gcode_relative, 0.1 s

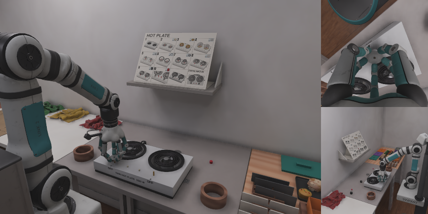R 406 15 95, 0 0 -100, 100 0 0, 39, tips 0 -26 147, 25 -8 146, 16 22 146, -17 23 146, -26 -8 146. Base. Camera -232 -540 609, 84 43 -33, 45 -89 -1

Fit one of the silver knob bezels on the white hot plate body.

G91 G1 X-0.1 Y0.5 Z-1.4 A0.0 B0.0 C0.0 S23.9
